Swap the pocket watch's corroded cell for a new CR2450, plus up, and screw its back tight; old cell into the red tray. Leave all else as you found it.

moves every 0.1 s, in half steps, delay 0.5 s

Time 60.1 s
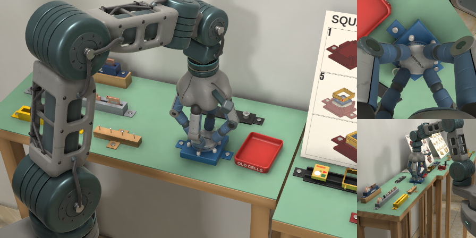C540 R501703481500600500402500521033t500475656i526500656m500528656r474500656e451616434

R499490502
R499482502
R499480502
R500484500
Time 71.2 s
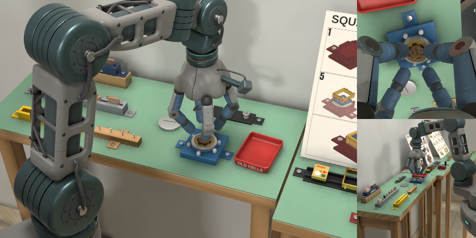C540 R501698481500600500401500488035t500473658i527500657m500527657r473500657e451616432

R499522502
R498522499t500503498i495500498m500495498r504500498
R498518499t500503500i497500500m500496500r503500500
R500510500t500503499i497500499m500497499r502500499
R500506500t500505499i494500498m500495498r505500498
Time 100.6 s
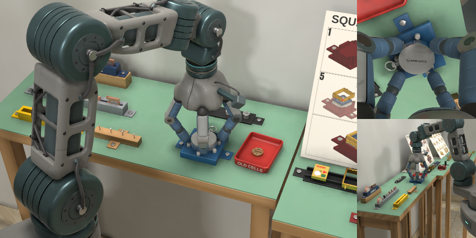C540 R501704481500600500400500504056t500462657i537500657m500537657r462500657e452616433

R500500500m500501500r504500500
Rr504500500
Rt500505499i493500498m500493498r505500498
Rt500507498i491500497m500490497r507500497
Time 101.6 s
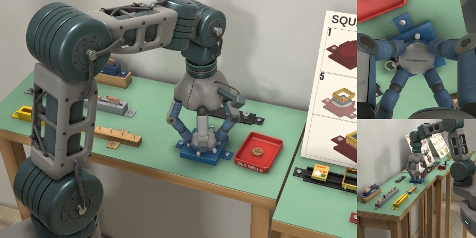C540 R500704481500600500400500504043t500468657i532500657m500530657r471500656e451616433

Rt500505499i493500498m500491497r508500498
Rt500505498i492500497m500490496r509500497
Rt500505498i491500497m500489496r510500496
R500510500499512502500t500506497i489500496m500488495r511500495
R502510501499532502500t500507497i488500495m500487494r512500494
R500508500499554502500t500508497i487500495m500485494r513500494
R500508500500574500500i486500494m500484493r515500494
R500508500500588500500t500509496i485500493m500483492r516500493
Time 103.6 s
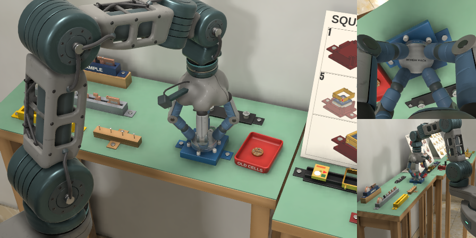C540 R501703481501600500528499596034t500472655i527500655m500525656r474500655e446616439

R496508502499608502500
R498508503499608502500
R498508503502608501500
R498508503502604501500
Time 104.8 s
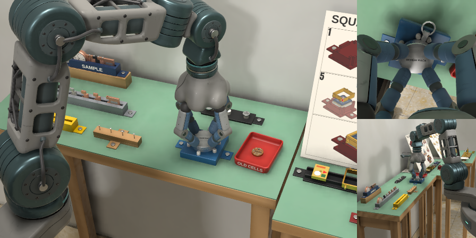C540 R501703481500600499555499417034t500472655i527500655m500525656r474500655e441617447

hold
hold
R499506504t500513494i479500489m500477488r523500488
R499504504t500496500i499500498m500498498r502500498
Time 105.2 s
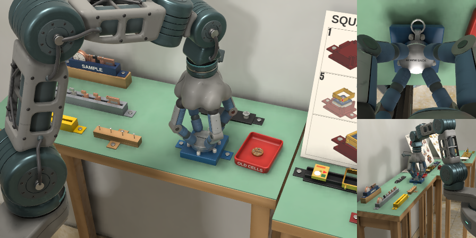C540 R501703481500600500537500407034t500472655i527500655m500525656r474500656e441617448

R499502504t500478502i524500502m500524502r476500502
R499498504t500469503i533500503m500534502r467500502
R499486502t500472502i532500503m500539502r463500502
R500470497i518500501m500523500r480500500
R497446490m500508499r493500499
R494426484
R490418473m500498500r501500500
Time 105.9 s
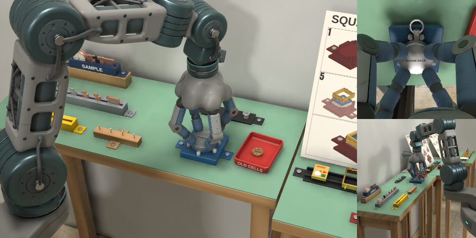C540 R501703481500600500536500407052t500462657i535500656m500533656r466500656e441617448

R486422465498500499500
R485436462
R486452465
R490468473e492498480
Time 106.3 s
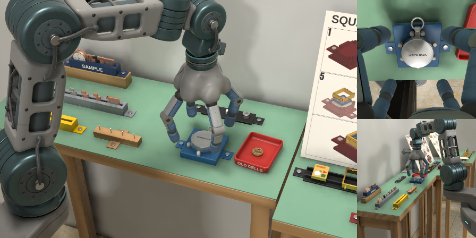C540 R500695480500600500535500406102t500440658i559500658m500561657r440500657e437616445

R493480483e496498485
hold
R498498499
hold
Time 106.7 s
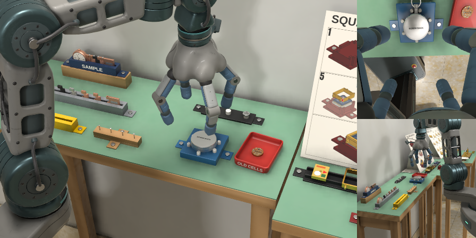C540 R497680473501600500534500406101t500440658i559500658m500560657r440500657e431614440

hold
hold
hold
hold
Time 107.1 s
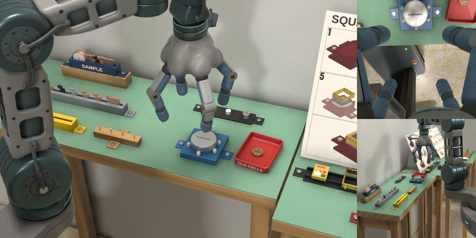C540 R496676470500600500534500406101t500440658i559500658m500560657r440500657e431614438

hold
hold
hold
hold
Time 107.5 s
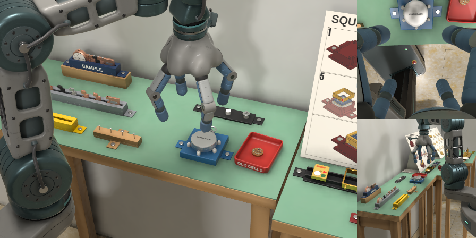C540 R496676470500600500534500406101t500440658i559500658m500560657r440500657e431614438

hold
hold
hold
hold
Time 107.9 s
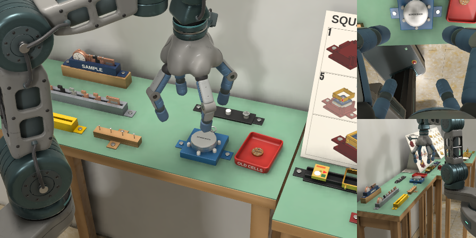C540 R496676470500600500534500406101t500440658i559500658m500560657r440500657e431614438

done
